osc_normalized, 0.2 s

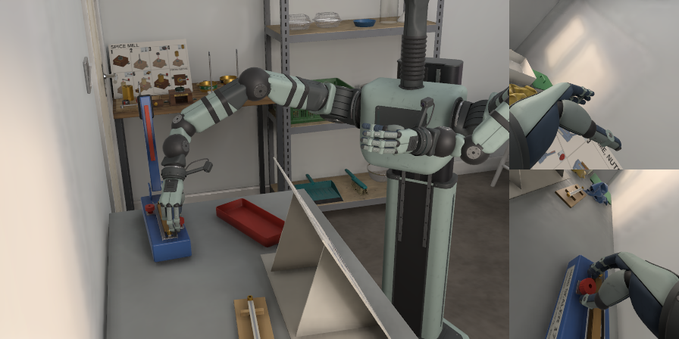R 608 -408 73, 1 2 -100, 90 43 2, 36, tips 6 13 104, 20 61 106, 7 62 105, -9 34 56. L 484 50 357, 37 -91 17, -91 -39 -10, 81, tips 13 10 103, 18 -89 104, 3 -89 105, -11 -90 102. Base. Camera 1607 508 755, -77 -52 -37, -54 84 -4

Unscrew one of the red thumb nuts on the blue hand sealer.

[-0.011, 0.007, 0.009, -0.009, 0.005, -0.598, 0.17, 0.012, 0.007, -0.001, 0.000, 0.000, 0.000, 0.002, 0.006, 0.000, 0.000, 0.000, 0.000, -0.002, 0.003, 0.000, 0.000, 0.000, 0.000, -1.00, 0.000, 0.000, 0.000, 0.000, 0.000, 0.000, 0.000, 0.000, 0.000, 0.000, 0.000, 0.000, 0.000, 0.000, 0.000]
